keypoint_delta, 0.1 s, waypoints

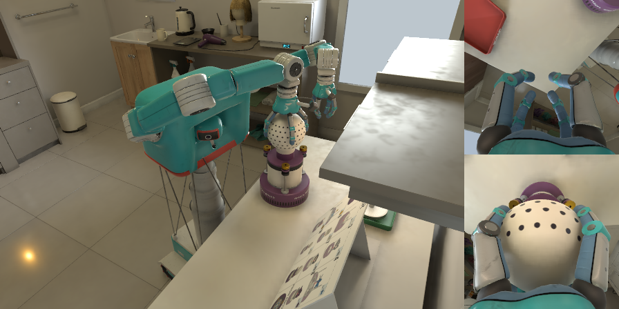R 141 527 926, 0 100 1, -99 0 -15, 117, tips 0 -66 123, 67 0 123, 0 64 123, -67 0 123. L 313 580 1142, 1 100 0, -69 1 -72, 34, tips 0 24 123, 23 0 123, 0 -23 123, -23 0 123. Base. Camera 783, -3 55 84, 100 6 0

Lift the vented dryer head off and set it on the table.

R500500500484500498516499503t500516503i473500501m500475501r528500501 L501500500496500497502500504t500500500i500500500m500500500r500500500 B501500500
